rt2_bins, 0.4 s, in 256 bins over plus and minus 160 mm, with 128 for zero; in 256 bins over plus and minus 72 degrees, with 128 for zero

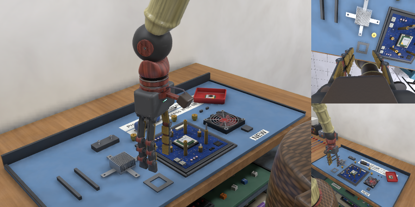R 368 276 95, 1 0 -100, 46 -89 1, 64. Camera -304 622 596, 80 -41 -43, -48 -88 -4

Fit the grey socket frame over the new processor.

0 127 130 97 128 129 105 131
